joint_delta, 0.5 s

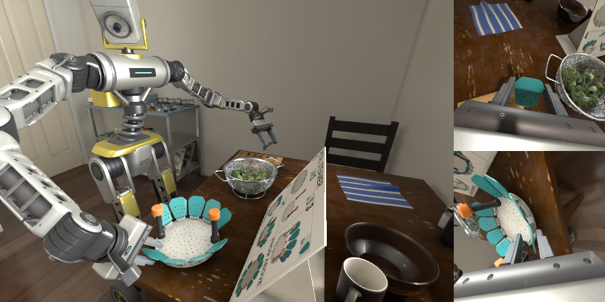R joints 55 57 -83 62 129 -64 -14, 456 -328 69, 3 64 -76, -4 -76 -64, 28. L joints 7 59 -14 98 69 -45 -13, 508 362 154, 65 -29 -70, -39 -92 2, 57. Torso joints 463. Base. Camera 796 -574 484, -46 81 -37, 87 49 1

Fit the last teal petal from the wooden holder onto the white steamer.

R523534510533491474523500 L528491476528541471444495 B500500500
